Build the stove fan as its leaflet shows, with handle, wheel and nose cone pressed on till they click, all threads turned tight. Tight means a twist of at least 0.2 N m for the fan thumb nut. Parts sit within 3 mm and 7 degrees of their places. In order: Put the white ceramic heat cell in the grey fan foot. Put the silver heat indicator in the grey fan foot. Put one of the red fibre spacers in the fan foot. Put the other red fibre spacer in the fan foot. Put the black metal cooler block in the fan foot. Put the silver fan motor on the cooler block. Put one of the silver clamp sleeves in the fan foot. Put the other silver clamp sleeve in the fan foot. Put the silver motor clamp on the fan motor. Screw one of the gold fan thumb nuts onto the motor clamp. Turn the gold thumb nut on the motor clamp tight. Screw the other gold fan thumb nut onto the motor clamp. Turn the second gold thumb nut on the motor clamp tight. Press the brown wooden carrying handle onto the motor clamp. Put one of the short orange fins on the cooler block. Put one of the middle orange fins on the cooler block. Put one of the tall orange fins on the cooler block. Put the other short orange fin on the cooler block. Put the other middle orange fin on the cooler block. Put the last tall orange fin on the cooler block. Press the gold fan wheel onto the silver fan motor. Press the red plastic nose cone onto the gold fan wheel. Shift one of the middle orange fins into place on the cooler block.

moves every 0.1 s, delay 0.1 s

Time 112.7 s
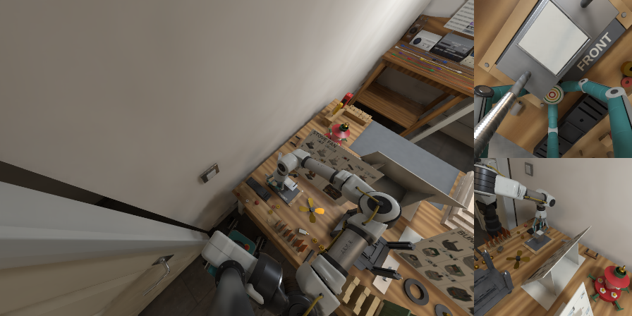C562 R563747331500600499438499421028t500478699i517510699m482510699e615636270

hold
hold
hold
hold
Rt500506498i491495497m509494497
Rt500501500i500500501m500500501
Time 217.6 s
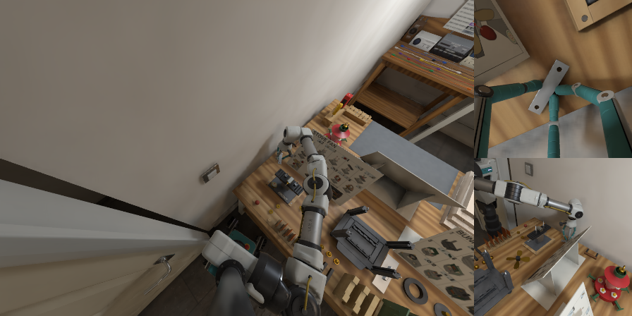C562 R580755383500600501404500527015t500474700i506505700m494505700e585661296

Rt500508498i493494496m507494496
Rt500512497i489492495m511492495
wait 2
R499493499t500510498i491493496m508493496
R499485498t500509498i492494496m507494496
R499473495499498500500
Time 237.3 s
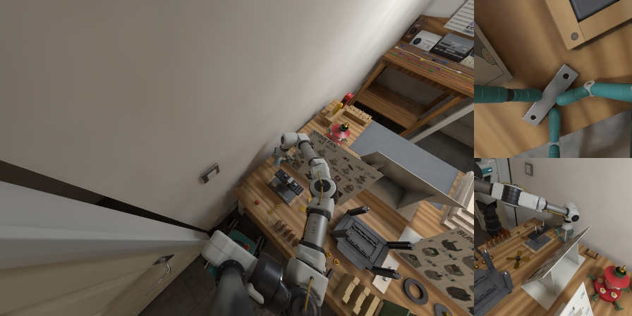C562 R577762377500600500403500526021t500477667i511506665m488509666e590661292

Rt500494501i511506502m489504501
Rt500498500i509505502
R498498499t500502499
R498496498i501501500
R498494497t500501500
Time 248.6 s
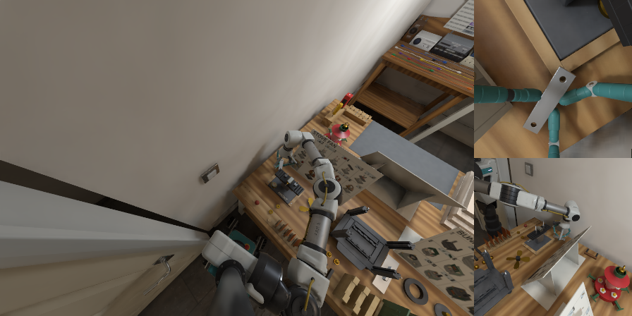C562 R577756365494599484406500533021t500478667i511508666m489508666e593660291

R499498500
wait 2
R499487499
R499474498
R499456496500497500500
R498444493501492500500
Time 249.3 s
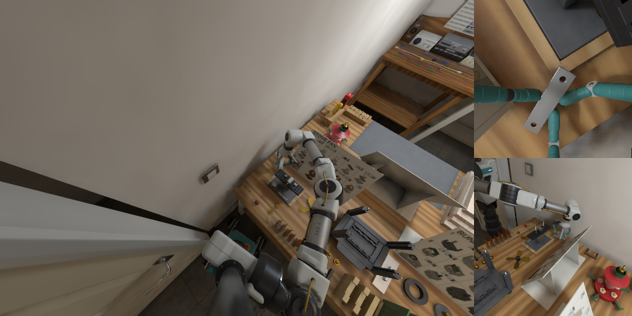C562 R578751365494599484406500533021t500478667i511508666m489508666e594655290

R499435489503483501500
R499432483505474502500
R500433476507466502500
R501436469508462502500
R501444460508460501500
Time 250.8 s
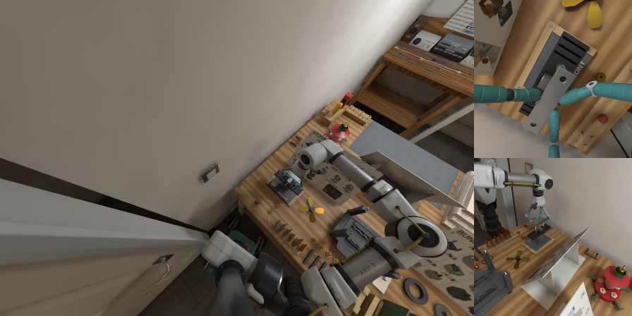C562 R580716327501600503426503433020t500478667i511508666m489508666e626628251

hold
Rm502496498
hold
R499501500
R499504501
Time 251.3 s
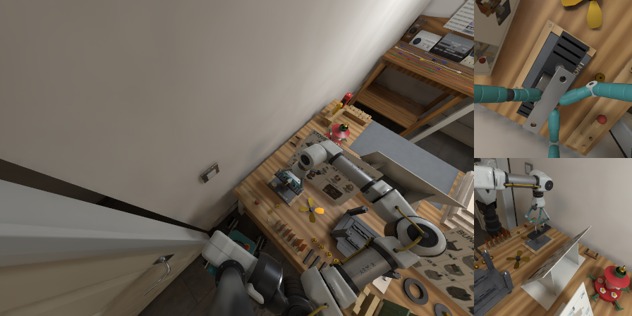C562 R580717327501600502426502432020t500478667i511508666m489508666e626628251

R499507501501500500500
R499509501
R499513500
R499517499
R499519500
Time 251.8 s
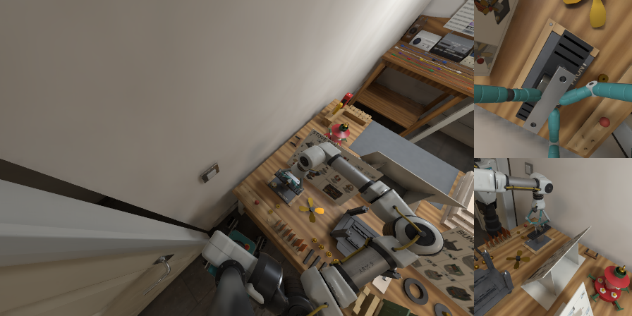C562 R581721328501600503426503432020t500478667i511508666m489508666e626630252

R498517500
R499512500
hold
R498502499
hold
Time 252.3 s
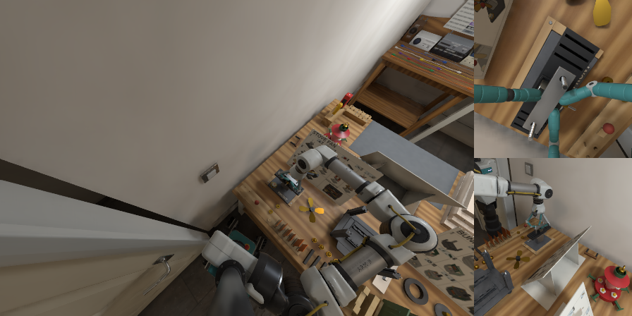C562 R581726327501600503426503432020t500478667i511508666m489508666e626633253

hold
hold
Rt500505498i498496499m501497499
Rt500502500i499499500m500499500
Rt500499500i501500500m499500500
R499499500t500499500i501501500m499501500
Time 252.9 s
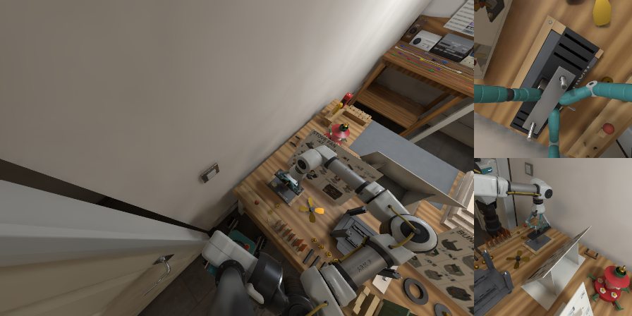C562 R580727327501600503426503432022t500477668i512509666m488509666e627633253

Rt500498499i502501499m498501499
Rt500498500i502501500m498501500
Rt500494499i507503500m493503500
Rt500495500i509504501m491504501
Rt500498500i508503501m492503501
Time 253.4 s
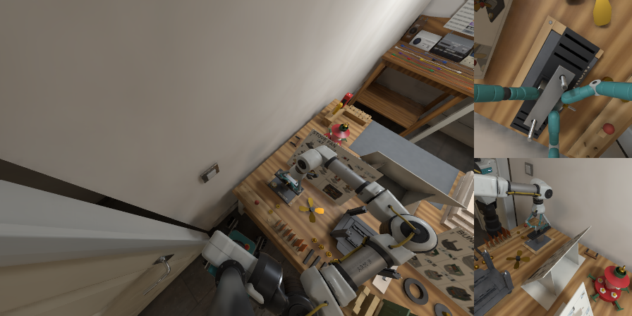C562 R580727327501600503426503432036t500471667i518512666m481512666e627633253

Rt500502501m496502501
Rm498501501
R498495499i501500501
R498490499
R498482499e499490496
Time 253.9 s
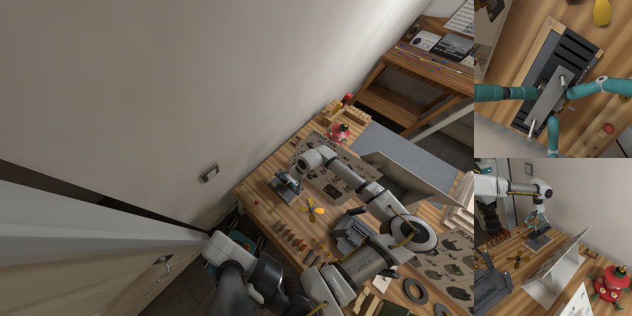C562 R580726327501600503426503432041t500473668i523513668m477514667e626632253

R498477499
R499473499500500499500
R498474499
R499481499
hold
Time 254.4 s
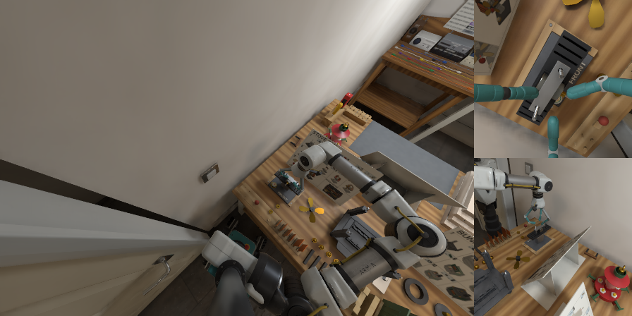C562 R580716327502600503426503432041t500473668i523513668m477514667e626627251

R499496500
hold
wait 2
Rt500497503i502501503m497501504
Rt500482517i515508517m485508518
Rt500457529i536521529m464520530
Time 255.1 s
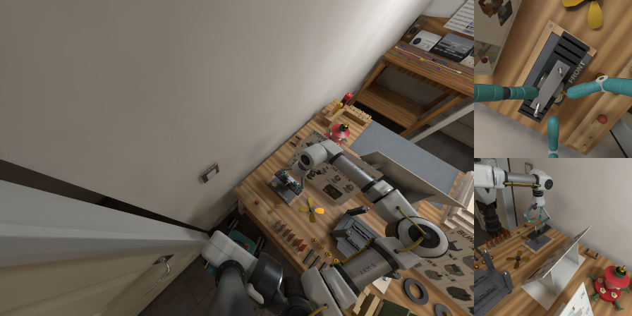C562 R580715327502600503426503432045t500471670i525514670m475515670e625627251

Rt500443526i545526527m456525527
Rt500455513i537522514m463521514
Ri522513503m477514503
Rt500491500i512507500m488507500
Rm494504499
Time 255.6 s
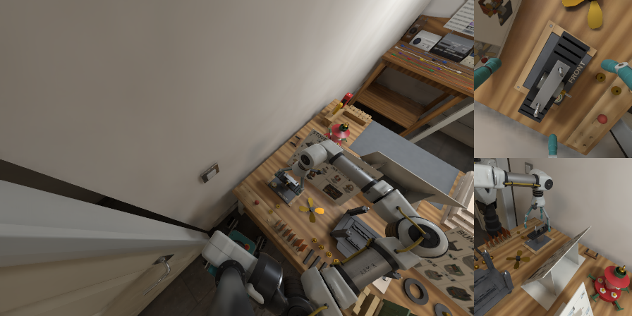C562 R580715327502600503426503432172t500406700i579546700m420546700e625627251

Rt500498500
R498493498500498500500t500507500i494496500m505497500
R496482495500495500500t500512500i490494500m510494500
R493472486500486500500t500511500m510494500
R487467475499474499500t500511499i491495499m509495499
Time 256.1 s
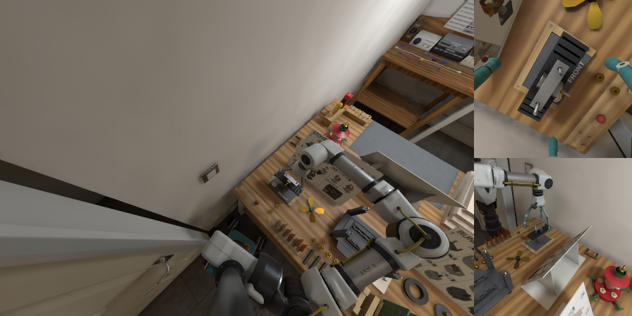C562 R580713326501600503429503430161t500413700i575543700m425543700e626625249

R483473464499460499500t500511500i491495500m509495500
R479485457499449499500t500511500i491495500m509495500e509498478
R478501455498442499500t500512500i490494500m510494500
R479517457498437499500t500512500i490495500m510494500
R481531462498434499500t500512500i490495500m510494500
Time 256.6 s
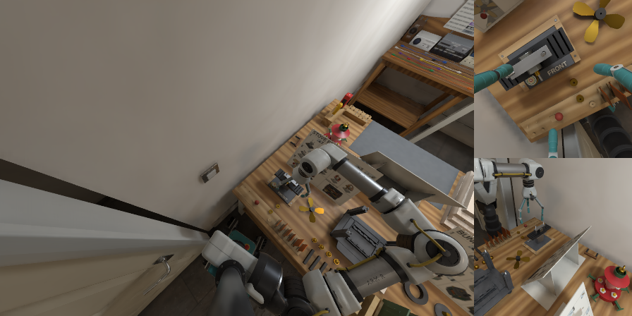C562 R573706312501600503484503401126t500431700i561535700m439535700e629625242

R484542468498432499500t500512500i490494500m510494500e511527495
R487550474498432499500t500512500i490494500m510494500
R489558480499434499500t500512500i490494500m510494500
R492562485499444500500t500512500i490494500m510494500
R494563490499459500500t500512500i490494500m510494500e505534506
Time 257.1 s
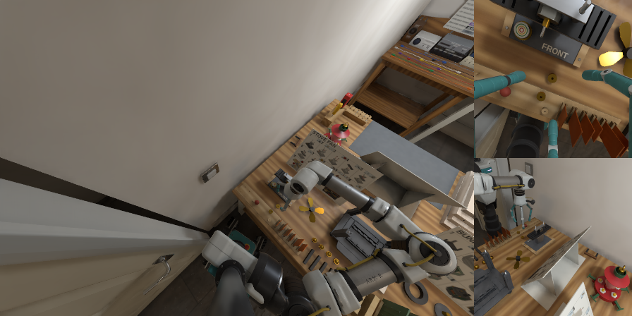C562 R567726300501600501571500430089t500451700i545526700m455526700e633638243

R496556493499476500500t500512500i490494500m510494500
R497544496500488500500t500512500i490494500m511494500
R498529498t500512500i489494500m511494500
R498515499t500512500i489494500m511494500
Rt500505500i489494500m510494500
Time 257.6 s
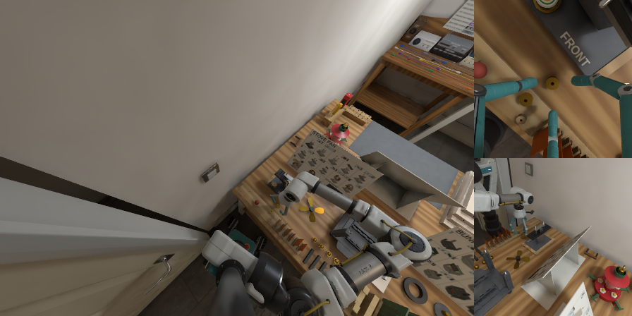C562 R567746298500600500589500453051t500470700i529517700m471517700e633648246

R498501500t500504500i495497500m505497500
Ri498499499m502499499
Rt500507498i494496498m506497498
R499500500t500501500i499499500m501500500
R499506500m500500501
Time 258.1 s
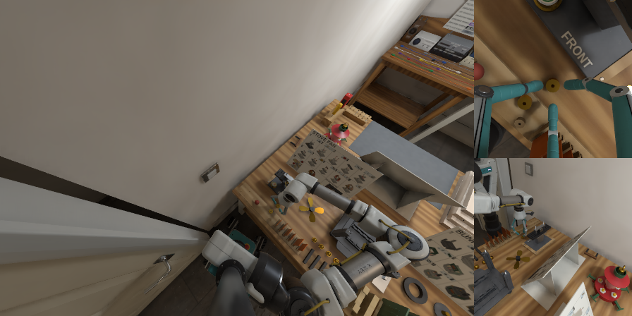C562 R566747298500600501588500453031t500479699i519511698m481511698e633648246

R499513501t500497501
R499516501
R499515500
R499513500
R499511500
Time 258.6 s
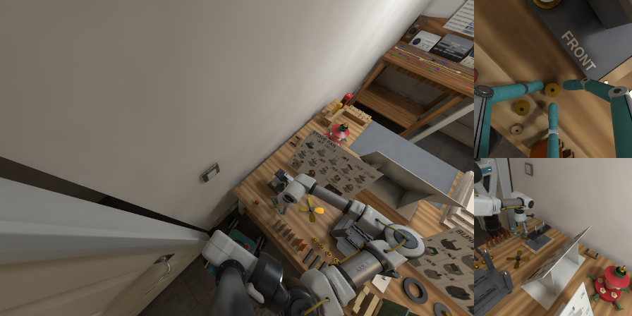C562 R567753298500600501588500453034t500476700i521512700m480512700e633651247

R499508500
hold
hold
Rt500503500i497499500m503498500
Rt500505500i496498500m505497500
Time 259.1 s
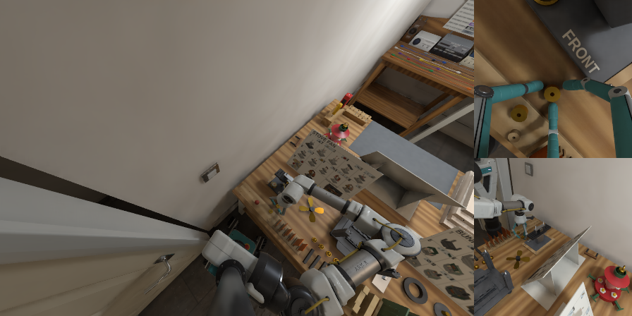C562 R567755298500600501588500453033t500477699i520512700m480512700e633653248

Rt500505500i496497500
Rt500505500i496497500m505497500
Rt500505500i496497500m505497500
Rt500501500i495498500m501499500
Rt500499500i495498500
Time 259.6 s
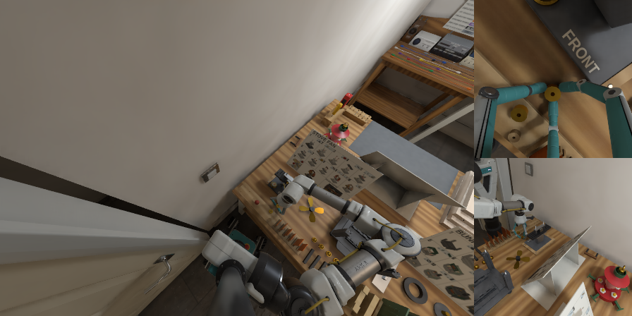C562 R567755298500600501588500453022t500483700i515508700m485509700e633653248

Rt500506498i495497498m507495497
Rt500513496i488493495m516491494
Rt500515495i487492494m518490493
Rt500513496
Rt500511496i486493494m517489493
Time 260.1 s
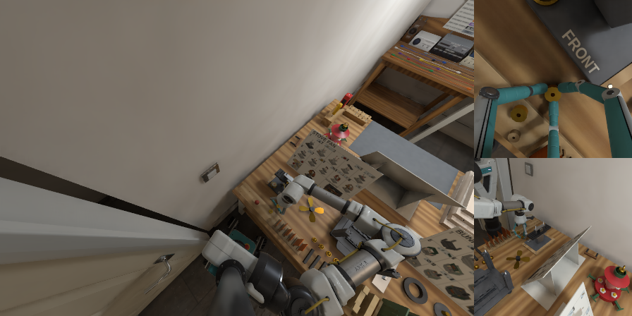C562 R567755298500600501588500453019t500485699i513507699m486510700e633653248

Rm517488493
hold
hold
R498491499
R498483499
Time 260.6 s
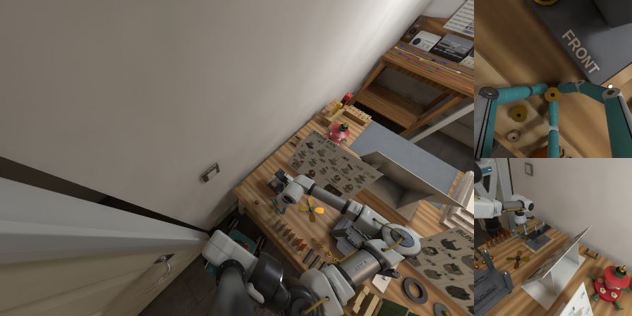C562 R567755298500600501588500453019t500485699i513507699m486509700e633653247

R500473501500498500500
R501466503500494500500e502481492
R506456508500482500500t500512496i485493494m518488492
R510447514500467500500i484493494m519487492
R515442520499452499500t500513496i484492494
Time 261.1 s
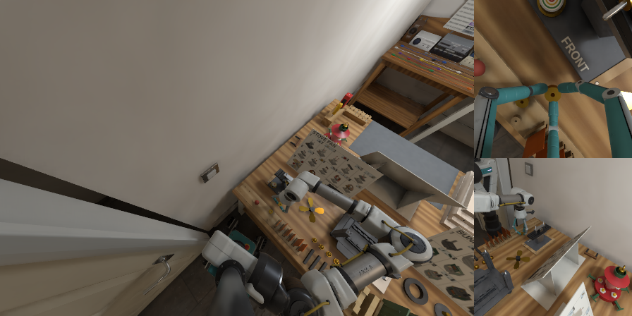C562 R568739300500600501595500469018t500485699i513507699m486509700e633644244

R519441524499442499500t500514496i483492493m520486492
R521443527499436500500t500515495i481490492m522485490e500482492
R523445529500433500500t500516495i480490492m523485490e499485494
R525446531500434500500e498485497
R526449532500438500500m522486491
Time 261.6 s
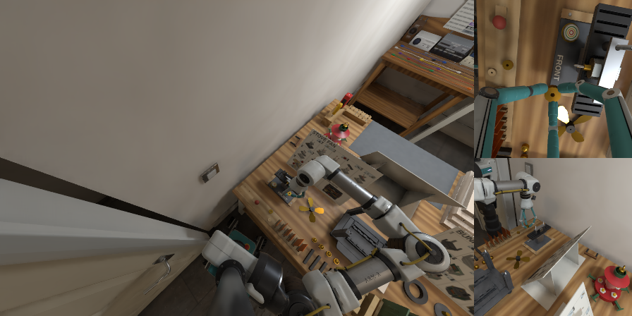C562 R578717311500600501585500553018t500485699i513507699m485509700e633636242

R525456531500450500500
R522467528500463500500
R515483520501477499500
R509497512
hold
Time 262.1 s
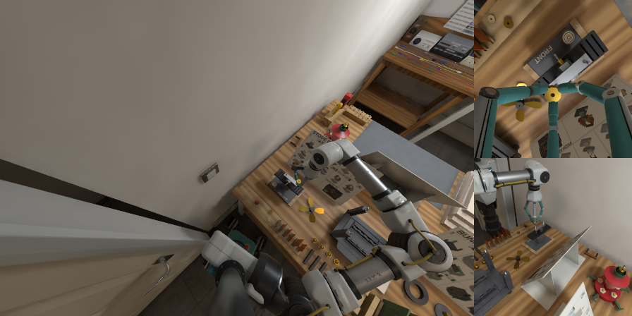C562 R586705321499600501548500588018t500485699i513507699m485509700e631634244

R501502502
hold
hold
hold
R497503500499500499500
R496506501499500498500
